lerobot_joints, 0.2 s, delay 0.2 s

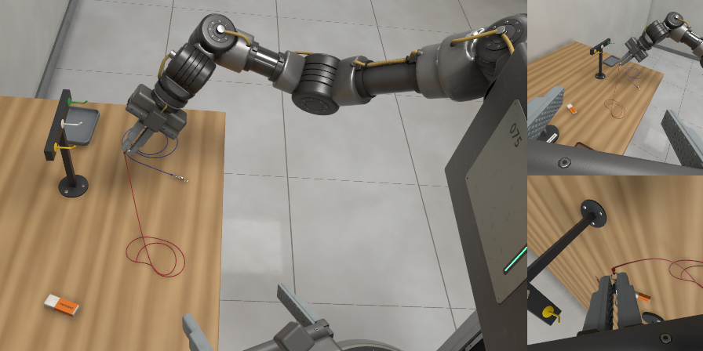R joints 43 25 -7 71 -76 -44 -10, 695 -301 963, 53 32 -78, -84 10 -53, 7. L joints 54 59 -33 140 -52 -8 -87, 465 160 1228, 48 -80 -37, -87 -47 -12, 110. Torso joints 833. Camera 498 434 1800, -7 -64 -77, -99 -4 12
{"right_j1.pos": 42.9, "right_j2.pos": 24.7, "right_j3.pos": -7.0, "right_j4.pos": 70.6, "right_j5.pos": -75.5, "right_j6.pos": -43.9, "right_j7.pos": -9.9, "right_grip.pos": 6, "left_j1.pos": 54.1, "left_j2.pos": 59.2, "left_j3.pos": -33.1, "left_j4.pos": 140.4, "left_j5.pos": -52.4, "left_j6.pos": -8.0, "left_j7.pos": -87.0, "left_grip.pos": 100, "t1.pos": 832.5}

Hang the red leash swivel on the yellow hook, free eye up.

{"right_j1.pos": 47.0, "right_j2.pos": 21.0, "right_j3.pos": -1.4, "right_j4.pos": 65.6, "right_j5.pos": -75.9, "right_j6.pos": -51.9, "right_j7.pos": 16.8, "right_grip.pos": 0, "left_j1.pos": 54.1, "left_j2.pos": 59.2, "left_j3.pos": -33.1, "left_j4.pos": 140.4, "left_j5.pos": -52.4, "left_j6.pos": -8.0, "left_j7.pos": -87.0, "left_grip.pos": 100, "t1.pos": 832.6}
